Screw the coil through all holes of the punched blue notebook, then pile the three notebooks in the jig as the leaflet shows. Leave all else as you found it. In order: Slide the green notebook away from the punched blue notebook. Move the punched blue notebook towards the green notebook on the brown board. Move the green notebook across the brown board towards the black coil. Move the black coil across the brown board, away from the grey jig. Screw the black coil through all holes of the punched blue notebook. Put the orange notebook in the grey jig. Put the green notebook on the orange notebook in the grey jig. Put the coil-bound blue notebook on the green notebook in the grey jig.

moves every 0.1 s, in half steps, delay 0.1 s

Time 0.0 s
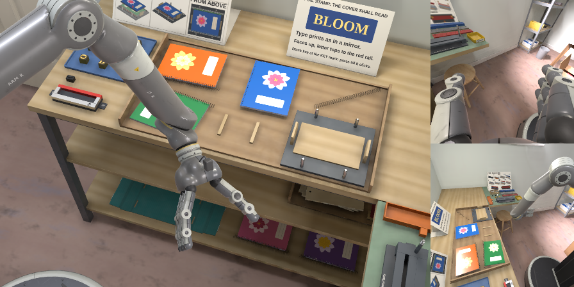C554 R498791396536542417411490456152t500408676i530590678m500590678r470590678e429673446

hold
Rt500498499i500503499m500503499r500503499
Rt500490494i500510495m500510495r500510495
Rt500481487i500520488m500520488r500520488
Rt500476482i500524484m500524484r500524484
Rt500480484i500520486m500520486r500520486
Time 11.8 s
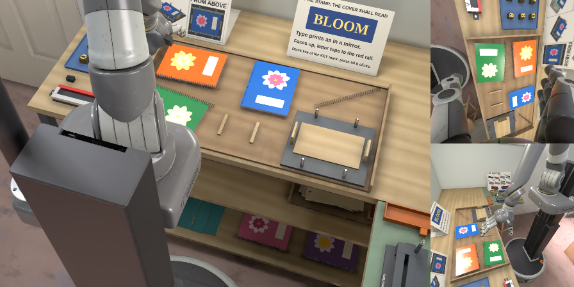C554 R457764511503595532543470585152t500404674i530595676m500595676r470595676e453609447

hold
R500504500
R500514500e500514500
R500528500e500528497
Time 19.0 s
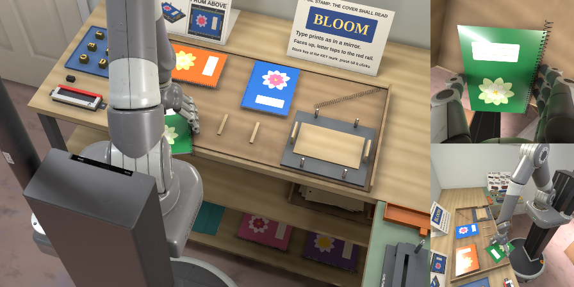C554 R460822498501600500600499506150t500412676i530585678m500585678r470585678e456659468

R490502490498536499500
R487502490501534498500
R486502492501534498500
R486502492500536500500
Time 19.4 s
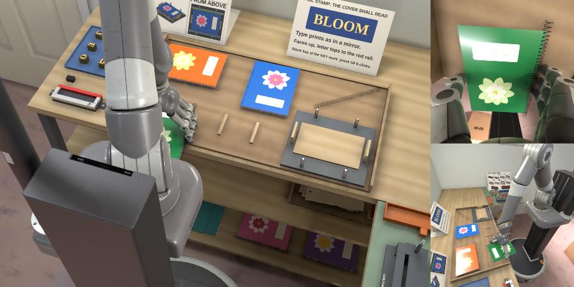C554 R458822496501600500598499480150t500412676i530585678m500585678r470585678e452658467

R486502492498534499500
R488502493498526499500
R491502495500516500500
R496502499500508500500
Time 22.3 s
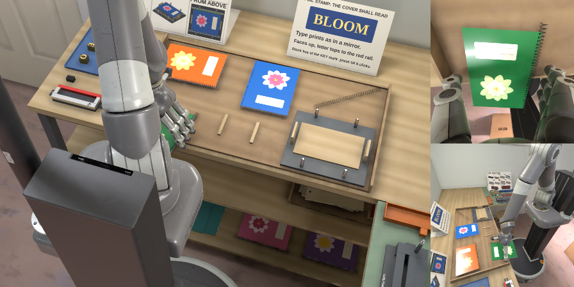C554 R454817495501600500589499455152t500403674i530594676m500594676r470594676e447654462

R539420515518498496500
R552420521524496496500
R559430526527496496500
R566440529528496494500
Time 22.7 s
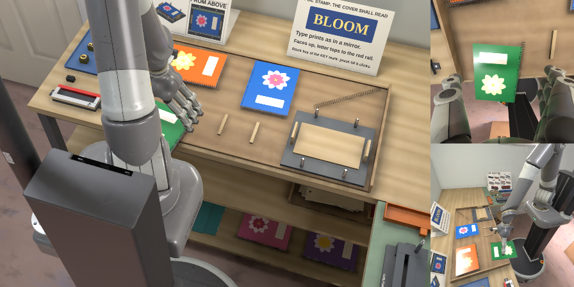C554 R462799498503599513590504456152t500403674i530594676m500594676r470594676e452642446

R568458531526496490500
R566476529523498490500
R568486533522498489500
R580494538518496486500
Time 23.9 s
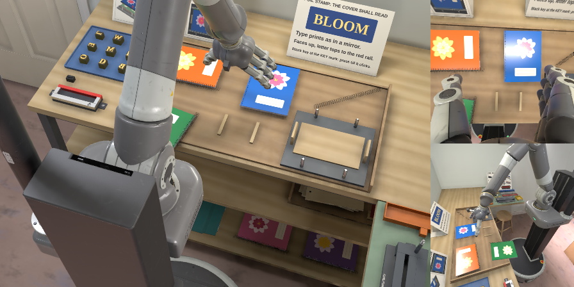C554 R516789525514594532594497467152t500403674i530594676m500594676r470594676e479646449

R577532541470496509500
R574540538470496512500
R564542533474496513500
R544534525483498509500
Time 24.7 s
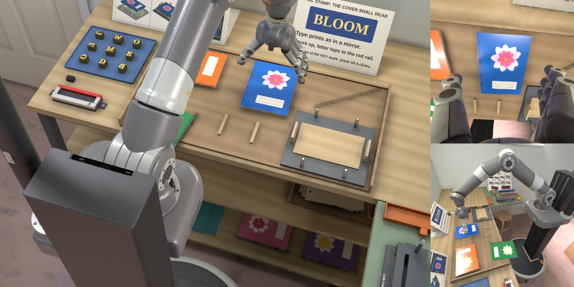C554 R540801537501600499596499472152t500403674i530594676m500594676r470594676e496673471

hold
R500498500
hold
hold
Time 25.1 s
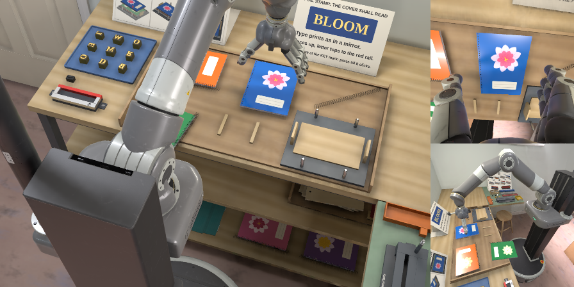C554 R540801537501600500596499472152t500403674i530594676m500594676r470594676e496673471

R500512500t500504502i500496502m500498501r500497501
R500528500t500507502i500494502m500496502r500495502
R501546498
R502558497t500504501m500496501
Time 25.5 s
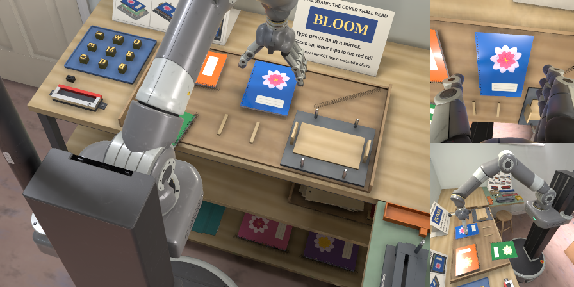C554 R540805537501600500596499472152t500407675i530590678m500592677r470591677e496675472

R501556498t500500501m500497501r500498501
R501546498t500500501m500499500r500499500
R501534498t500501500m500499500r500499500
R500524500r500499500
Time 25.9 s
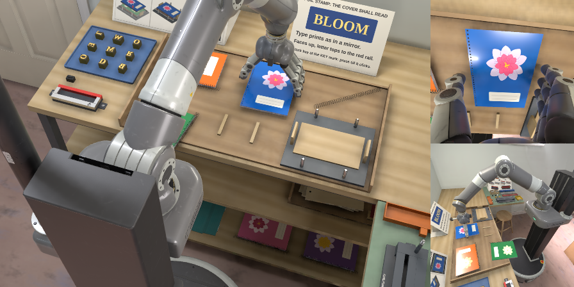C554 R541817537501600499596499472152t500409676i530588678m500589678r470589678e498682475

R500522500
R500520500
R500514500
R500510500
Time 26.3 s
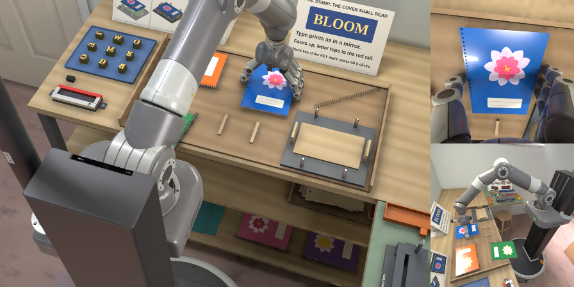C554 R541821537501600500596499472152t500410676i530588678m500588678r470588678e499685477

hold
hold
R498500499t500504500i500496500m500496500r500496500
R498496499t500505500m500495500r500495500
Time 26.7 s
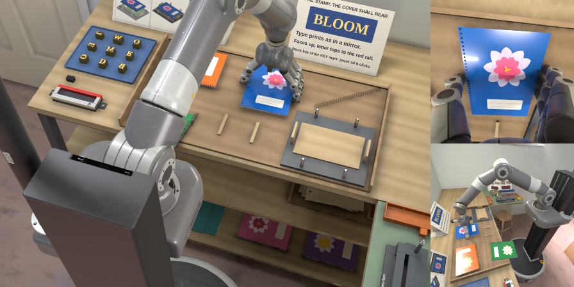C554 R541822537501600500596499472152t500410676i530588678m500588678r470588678e500686477

Rt500505500i500496500m500495500
Rt500504500i500496500m500495500r500496500
Rt500499500i500496500m500499500r500495500
Rt500500501i500501500r500501500
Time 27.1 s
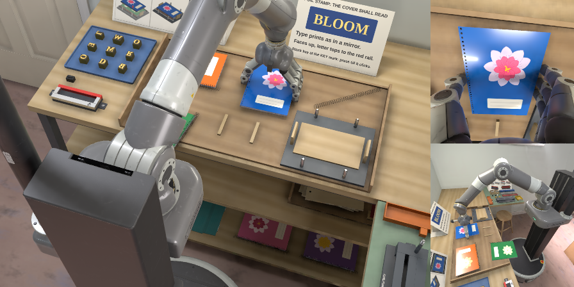C554 R541822537501600500596499472145t500414675i530583678m500582678r470583678e499685477

Rt500511503i500497501m500495501r500497501
Rt500523506i500492503m500489503r500492503
Rt500530506i500486504m500484504r500485504
Rt500528505i500486503
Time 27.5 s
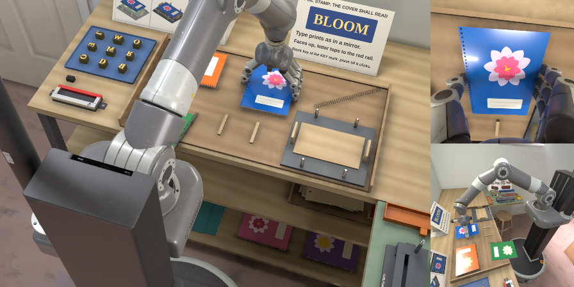C554 R540821537501600500596499472142t500416677i530582679m500582678r470582679e499685477

Rt500528504i500485503m500483503r500485503
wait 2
R500498500m500484503
R500494500
R500484500
R500472500
R500458500
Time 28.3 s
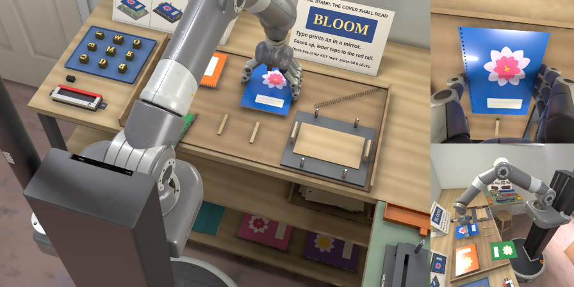C554 R541820537501600500596499472142t500416676i530581679m500581678r470581679e499684476

R500450500
R500456500e498476486
R500470500
R500486500
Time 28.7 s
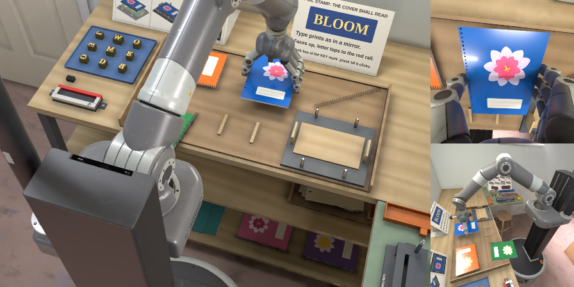C554 R540811537501600500596499472142t500416676i530581679m500581678r470581679e498678474

hold
hold
hold
R491492485500502500500
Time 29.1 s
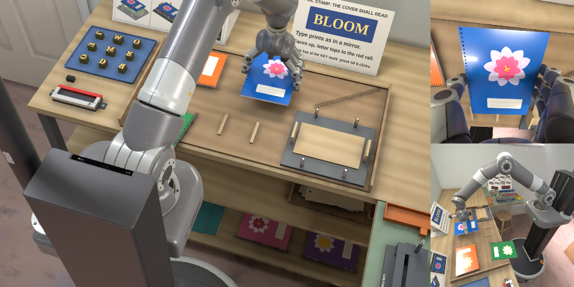C554 R540809537501600500596499472142t500416676i530581679m500581678r470581679e497677473

R479484468
R467478448500508500500
R458480434499516502500
R455488431499522502500
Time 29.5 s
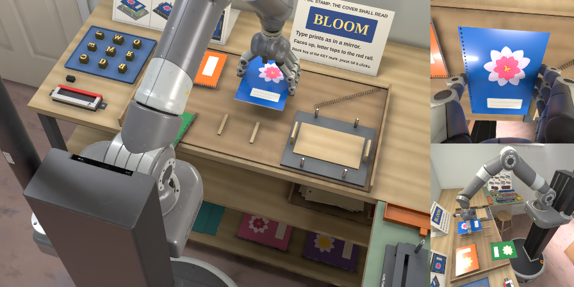C554 R535806528501600500594499467142t500416676i530581679m500581678r470581679e495671469

R457494435498528499500
R460496438498534499500
R460498440499534502500
R462500439499534502500
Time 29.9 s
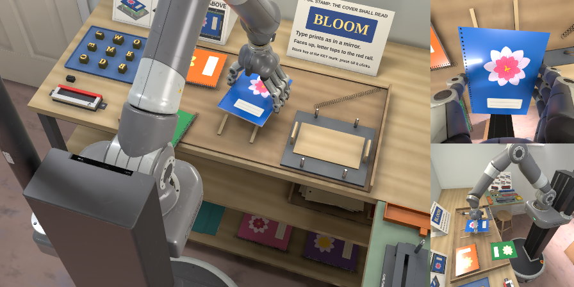C554 R526805514502600500584499446142t500416676i530581679m500581678r470581679e488661464

R462502439499534502500
R459510439500534500500
R460520440500532500500
R465534447499528502500
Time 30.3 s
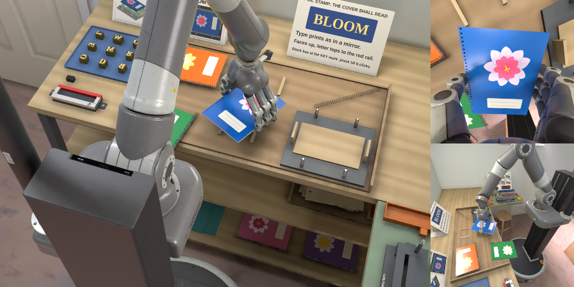C554 R517806500501600500567499426142t500416676i530581679m500581678r470581679e482655460

R472544458497524500500
R483548474497514500500
R492544488500506500500
R498536496
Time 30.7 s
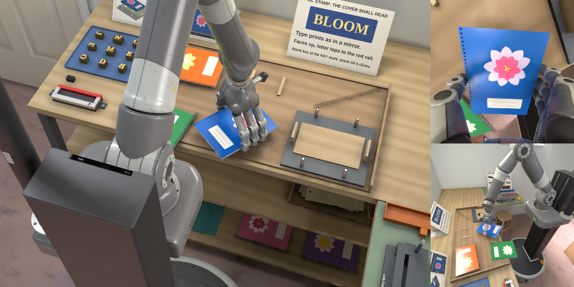C554 R512816493501600499555499417142t500416676i530581679m500581678r470581679e482657462

R500526497
R500514500
R500508500
hold
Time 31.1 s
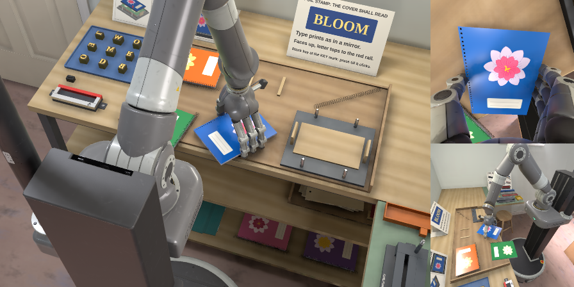C554 R512821492501600499555499417142t500416676i530581679m500581678r470581679e485661465

R500502500
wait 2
Rt500514504i500493502m500492502r500493502
Rt500500501i500500501m500500501r500500501
Rt500498500i500502500m500502500r500502500
Rt500498500i500503500m500503500r500503500
Rt500497500i500503500m500503500r500503500
Rt500494500i500508499m500508500r500508499
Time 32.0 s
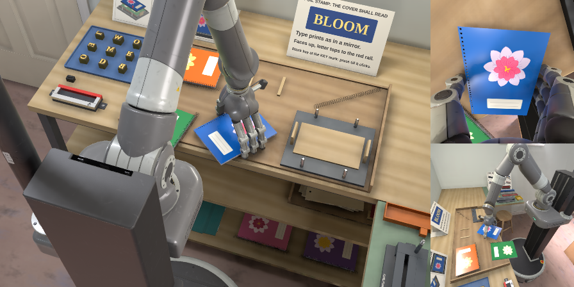C554 R512822492501600499555499417148t500413676i530584679m500584678r470584679e485661466

Rt500493499i500509498m500510498r500509498
Rt500491497i500507498
Rt500492496i500503498r500504498
Rt500496498
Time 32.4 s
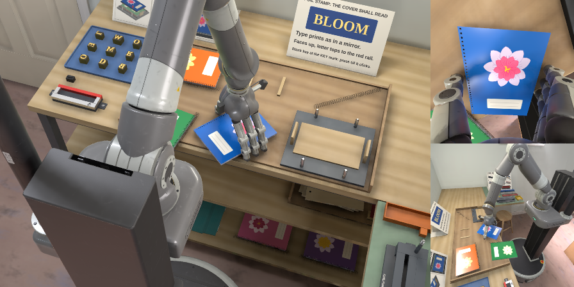C554 R512822492501600499555499417152t500404675i530593677m500593677r470593677e485661465

Rt500499499i500501499
Rt500501500
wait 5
R500496500
R500488500
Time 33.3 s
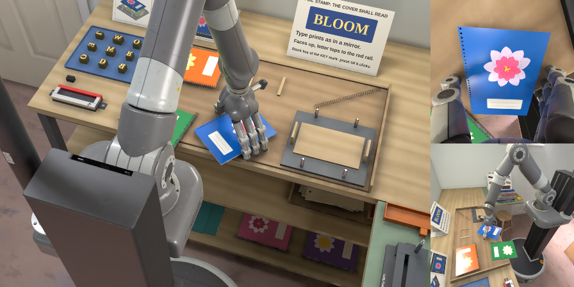C554 R512822492501600499555499417152t500403673i530594676m500594676r470594676e485661466

R500478500e497484485
R500464500
R500448500
R500436500
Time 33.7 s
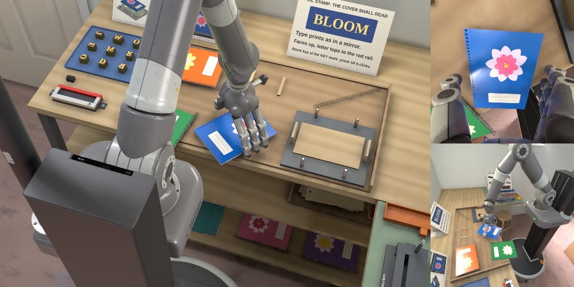C554 R512815492501600499555499417152t500403673i530594676m500594676r470594676e483658462

R498430499
R500438500
R500456500
R502476501
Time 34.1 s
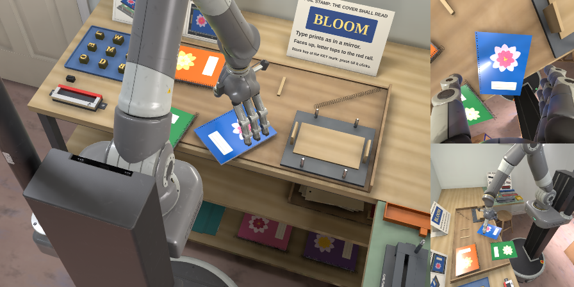C554 R512801492501600500555499417152t500403673i530594676m500594676r470594676e477649454

hold
hold
hold
hold
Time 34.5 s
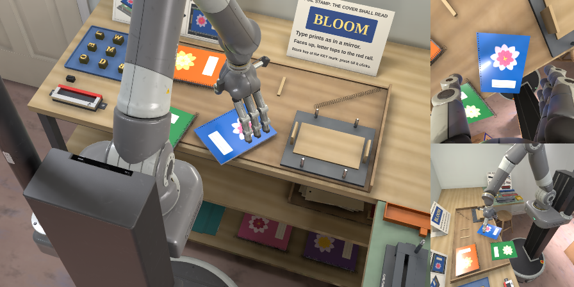C554 R512799492501600499555499417152t500403673i530594676m500594676r470594676e476648452

R482500496501496498500
R461502495505492497500
R433504491509486495500
R413506487512480494500
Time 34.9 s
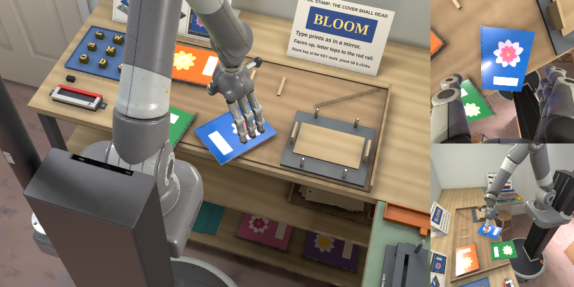C554 R506800492502600502559500419152t500403673i530594676m500594676r470594676e474646451

R403506487511478493500
R400504487508476496500
R402502489504476498500
R405500488500478500500
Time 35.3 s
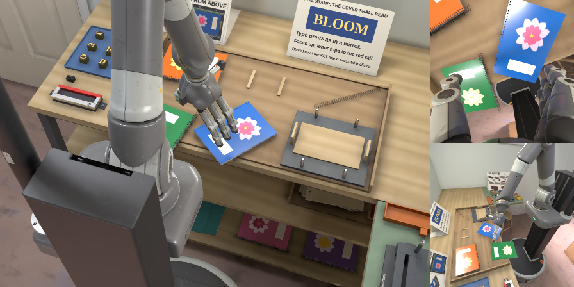C554 R485801489505599510572503431152t500403673i530594676m500594676r470594676e465642446

R401502490494478501500
R401504490492476501500
R402506491489476501500
R408510491486478502500
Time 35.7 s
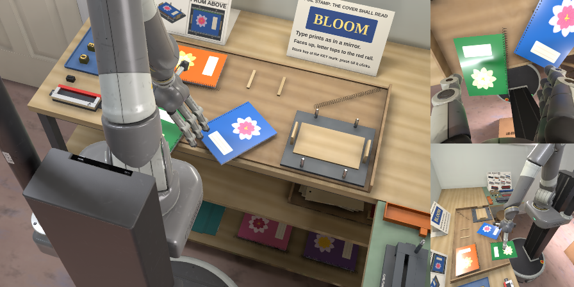C554 R463801486504600506583500445152t500403673i530594676m500594676r470594676e453641444

R429512492486484502500e472512516
R453512495490490503500
R478506498496494502500
hold
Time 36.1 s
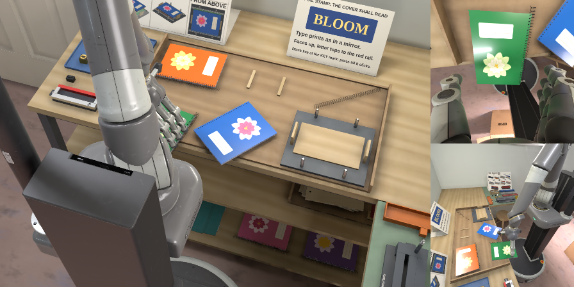C554 R449804485503600498589496454152t500403673i530594676m500594676r470594676e445644447

hold
hold
R500500500
hold
